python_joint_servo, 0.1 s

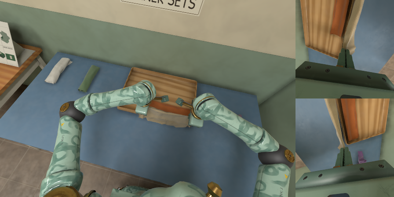R joints 93 28 -71 108 119 -129 31, 510 -101 248, 28 0 -96, 96 0 28, 2. L joints 88 30 -65 110 120 -135 31, 510 121 247, 29 -1 -96, -96 0 -29, 2. Torso joints 288. Base. Camera 166 63 874, 53 8 -85, 22 -97 5
right.servo_j([1.625, 0.492, -1.239, 1.877, 2.083, -2.257, 0.536])
right.gripper.move(0.002)
left.servo_j([1.533, 0.528, -1.126, 1.913, 2.103, -2.364, 0.548])
left.gripper.move(0.002)
torso.move(0.288)
base.move(0.000, 0.000, 0.000)

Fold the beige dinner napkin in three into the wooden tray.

right.servo_j([1.594, 0.489, -1.249, 1.852, 2.090, -2.241, 0.517])
right.gripper.move(0.004)
left.servo_j([1.496, 0.527, -1.134, 1.889, 2.100, -2.345, 0.523])
left.gripper.move(0.000)
